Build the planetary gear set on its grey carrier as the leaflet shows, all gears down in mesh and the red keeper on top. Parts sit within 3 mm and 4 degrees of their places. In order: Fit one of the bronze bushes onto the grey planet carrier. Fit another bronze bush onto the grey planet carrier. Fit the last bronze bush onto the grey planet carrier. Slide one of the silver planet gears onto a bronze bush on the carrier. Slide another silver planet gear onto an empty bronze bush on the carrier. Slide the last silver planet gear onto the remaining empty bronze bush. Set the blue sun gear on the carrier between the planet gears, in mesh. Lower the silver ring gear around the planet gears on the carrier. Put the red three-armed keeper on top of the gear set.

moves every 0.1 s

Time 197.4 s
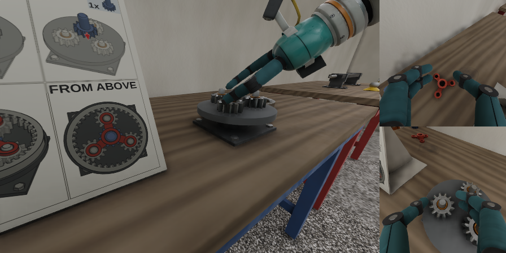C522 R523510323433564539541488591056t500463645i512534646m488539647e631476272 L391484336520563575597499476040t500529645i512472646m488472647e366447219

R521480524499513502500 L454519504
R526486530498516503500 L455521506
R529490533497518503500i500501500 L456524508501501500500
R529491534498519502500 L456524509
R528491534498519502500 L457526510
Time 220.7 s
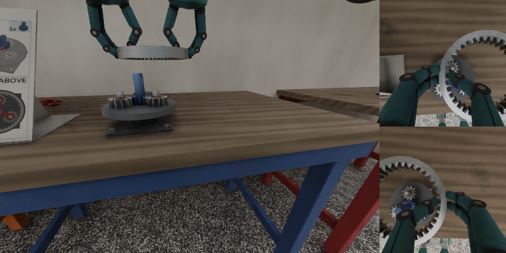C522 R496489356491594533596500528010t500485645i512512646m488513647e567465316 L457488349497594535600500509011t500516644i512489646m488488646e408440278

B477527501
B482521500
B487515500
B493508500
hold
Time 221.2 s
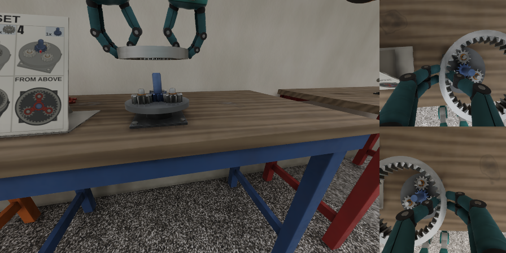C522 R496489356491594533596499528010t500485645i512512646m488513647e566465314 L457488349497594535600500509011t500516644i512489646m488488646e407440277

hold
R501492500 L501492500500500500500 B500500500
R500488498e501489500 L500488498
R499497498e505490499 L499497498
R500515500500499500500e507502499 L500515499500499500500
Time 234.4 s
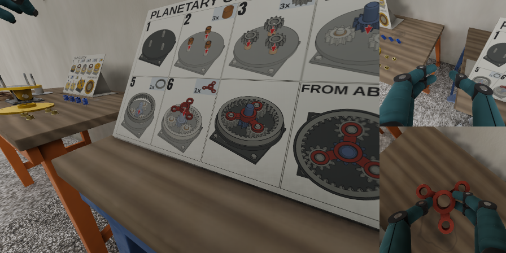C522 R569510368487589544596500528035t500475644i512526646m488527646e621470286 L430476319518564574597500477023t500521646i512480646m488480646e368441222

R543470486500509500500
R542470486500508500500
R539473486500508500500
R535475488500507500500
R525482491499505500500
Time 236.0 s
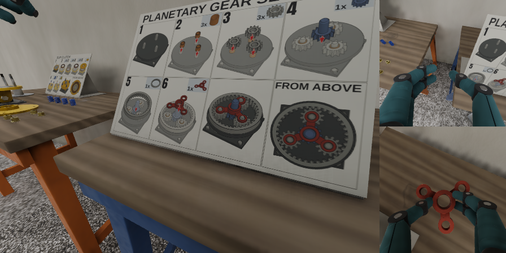C522 R593494361495589545599500512035t500475644i512526646m488527646e631453273 L430476319518564574597500477023t500521646i512480646m488480646e369441221

B474534450
R499499499 B473535448
B473535449
B475533451
B477529456
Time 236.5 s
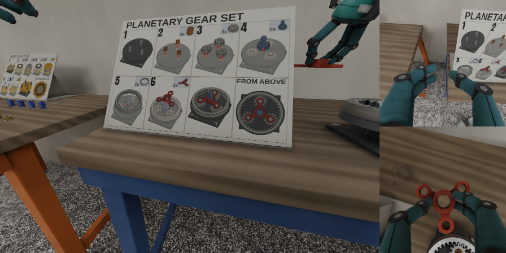C522 R593494361495589545599500512035t500475644i512526646m488527646e631453273 L430476319518564575597500477023t500521646i512480646m488480646e369441221

B481524464
B486518473
B491512482
hold
hold
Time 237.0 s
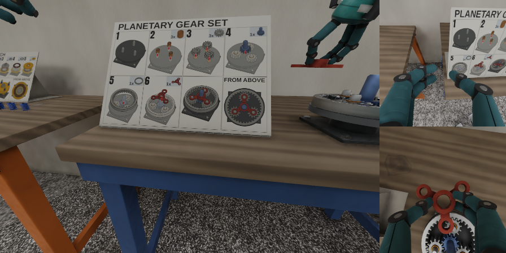C522 R593494361495589545599500512035t500475644i512526646m488527646e631453269 L430476319518564575597500477023t500521646i512480646m488480646e368441222

hold
hold
hold
hold
hold
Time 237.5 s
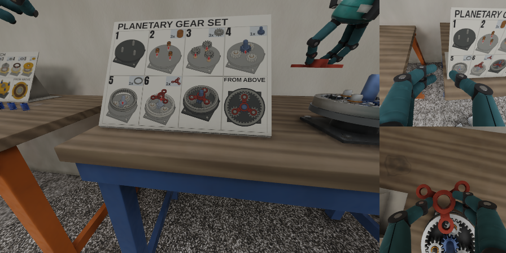C522 R593494361495589545599500512035t500475644i512526646m488527646e631453269 L430476319518564575597500477023t500521646i512480646m488480646e368441222

hold
R500493500
R500487498500499500500
R501485493500496500500
R503487486500491500500
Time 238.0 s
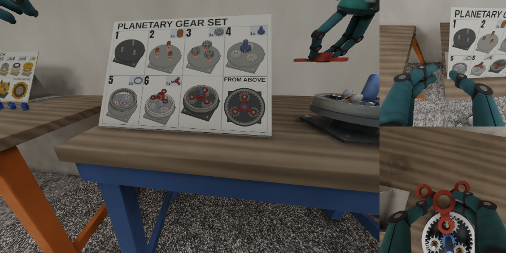C522 R593490359493589545599500516035t500475644i512526646m488527646e631452268 L430476319518564575597500477023t500521646i512480646m488480646e368441222

R505493479500486499500
R506500475499484499500
R506503474499483500500
R506504474499482500500
R507503474500482499500
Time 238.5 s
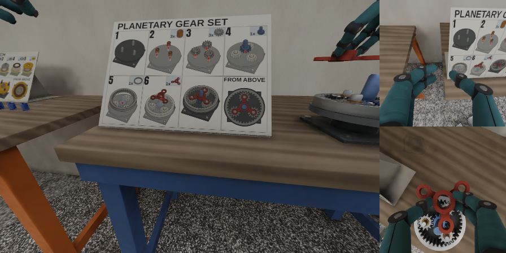C522 R596491345480590539589500545035t500475644i512526646m488527646e631434253 L430476319518564575597500477023t500521646i512480646m488480646e368441222

R507503474500483499500
R507503474499483500500
R506504475499483500500
R505504477500484500500t500526490
R505503479500485499500
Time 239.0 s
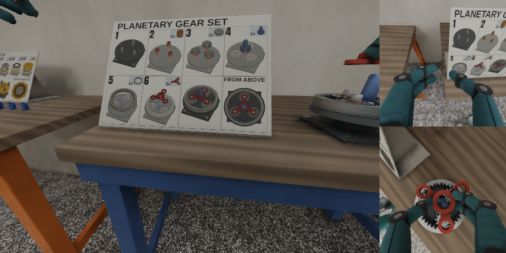C522 R599493332470590532572500570035t500474644i512526646m488527646e629426242 L430476319518564575597500477023t500521646i512480646m488480646e368441222

R504503485499489499500
R502503491499494499500
R501502496
R500500498500499500500
hold
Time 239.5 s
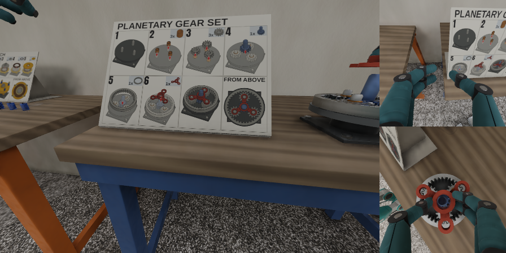C522 R600494328468590528565500576035t500474644i512526646m488527646e629426239 L430476319518564575597500477023t500521646i512480646m488480646e368441222

hold
R500504499
R500508498500500501500
R500509498
R500508499
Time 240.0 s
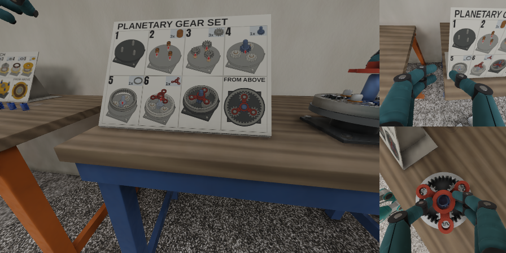C522 R600497328467590528565500576035t500474644i512526646m488527646e629426239 L430476319518564575597500477023t500521646i512480646m488480646e368441222

R500508500
R500508500
R500508500
R500509500
R500509500
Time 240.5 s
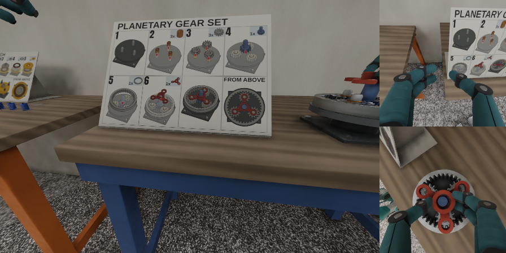C522 R600503328467590528565501576035t500474645i512525646m488527646e630427241 L430476319518564575597500477023t500521646i512480646m488480646e368441222

R500509500
R500508500
R500508500
R500508500
R500508500t500525490i500479493m500477492
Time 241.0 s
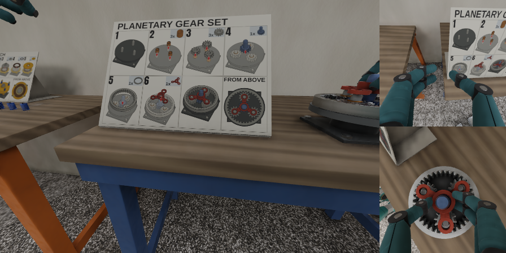C522 R600508328467590528565501576035t500474645i512526646m488527646e630428242 L430476319518564575597500477023t500521646i512480646m488480646e368441222

R500508500
R500507500
R501505500
R501502500
hold
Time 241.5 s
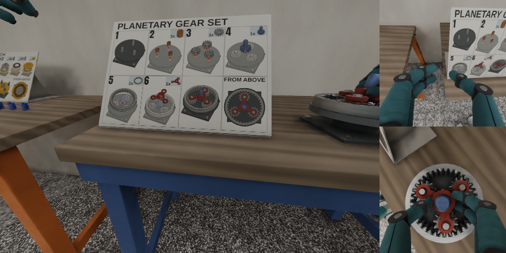C522 R600510328467590528565501576035t500474645i512525646m488526646e631429243 L430476319518564575597500477023t500521646i512480646m488480646e368441222

hold
Rt500520494i500484496m500483495
Rt500507499i500495499m500494499
Rt500499500i500501500m500501500
Rt500498500i500502500m500502500
R500500500t500497500i500503500m500503500
Rt500497500i500504500m500504500
Rt500497499
Ri500503500
Rt500498500i500502500
Ri500502500m500501500
Rm500501500
hold
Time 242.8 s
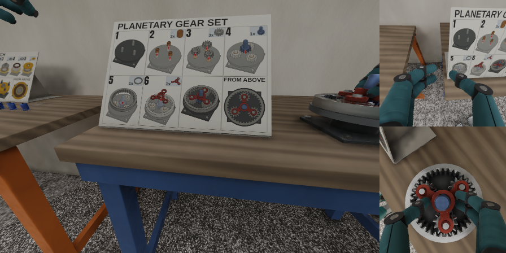C522 R600510328467590528565500576049t500466645i512532646m488532646e631429243 L430476319518564575597500477023t500521646i512480646m488480646e368441222

Rt500499500
hold
R500499500
R500494500
R500486500
R500474500
R502463499500500501500
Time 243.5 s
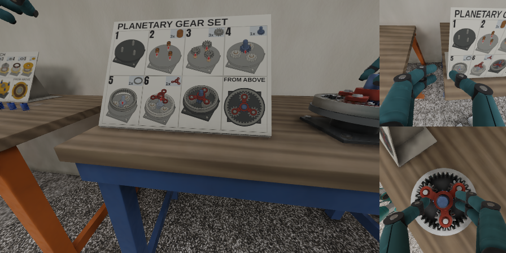C522 R600502328467590528565500576049t500466645i512532646m488532646e630428241 L430476319518564575597500477023t500521646i512480646m488480646e368441222

R511461496502496504500
R521466492505492508500t500496500i500505500m500505500
R529475490506489510500t500490500i500511500m500511500e507511483
R531482489507488511500e511519487
R531486489507487511500e512522493
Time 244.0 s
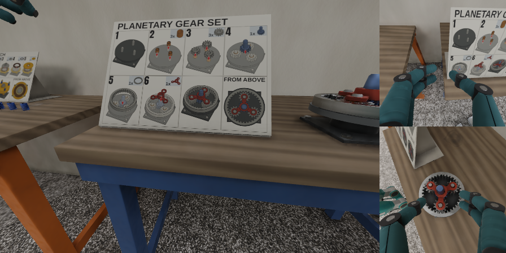C522 R612487323448580530552502586066t500458645i512541646m488541646e632430233 L430476319518564575597500477023t500521646i512480646m488480646e368441222

R532486489507488511500e511522498
R529487490506489510500e509521503
R525489491505490509500e507519507
R518492493504492506500e505515507
R511495496503495504500
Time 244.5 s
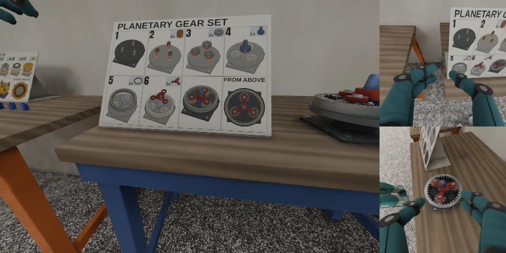C522 R625481318431568526535500594069t500456645i512543646m488543646e636441234 L430477319518564575597500477023t500521646i512480646m488480646e368441222

R505498498
hold
R500500500
hold
hold
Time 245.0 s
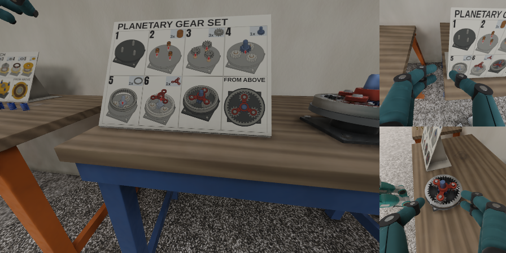C522 R626480318430567526535500594069t500456645i512543646m488543646e637441235 L430476319518564575597500477023t500521646i512480646m488480646e368441222

hold
hold
hold
hold
hold
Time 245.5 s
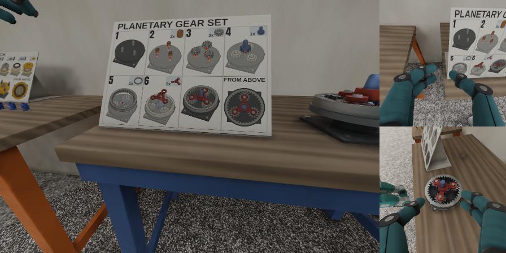C522 R626480318430567526535500594069t500456645i512543646m488543646e637441235 L430476319518564575597500477023t500521646i512480646m488480646e368441222

done
